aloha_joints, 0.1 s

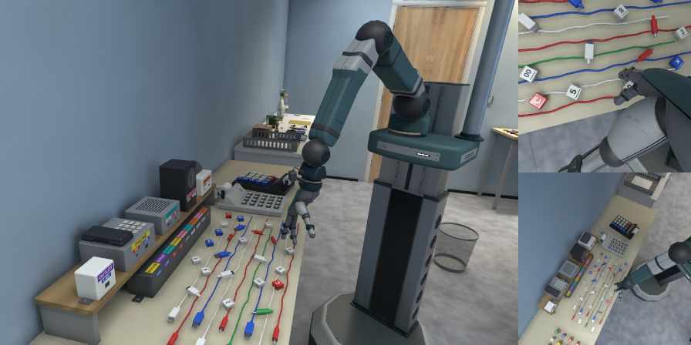R joints 6 50 103 20 104, 585 -21 915, 29 56 -78, -20 -76 -62, 96, tips 26 -10 124, 26 140 102, 4 113 124. Torso joints 776. Base. Camera 1252 452 1373, -67 -67 -32, -71 70 5
[0.096, 0.881, 1.800, 0.350, 1.811, 1.00, 0.026, -0.010, 0.124, 0.026, 0.140, 0.102, 0.004, 0.113, 0.124, 0.776, 0.000, 0.000, 0.000]

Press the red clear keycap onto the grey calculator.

[0.080, 0.876, 1.839, 0.257, 1.483, 1.00, 0.025, -0.010, 0.124, 0.026, 0.139, 0.102, 0.004, 0.113, 0.124, 0.776, 0.000, 0.000, 0.000]
